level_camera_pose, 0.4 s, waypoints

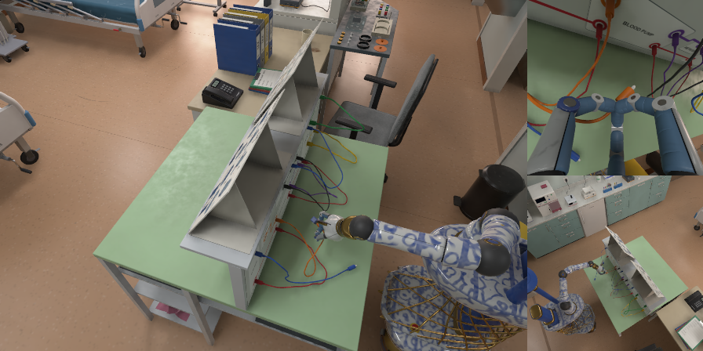R 209 1042 654, -33 80 50, 68 -17 72, 0, tips 0 -7 133, 6 4 129, -6 7 133. Base. Camera 1185, 0 75 66, 100 0 0
R552760413467580550568483572000t500500500i500500500m500500500 B500500500

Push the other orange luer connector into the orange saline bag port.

R542755403447578533544492589000t500511493i492495494m513488488
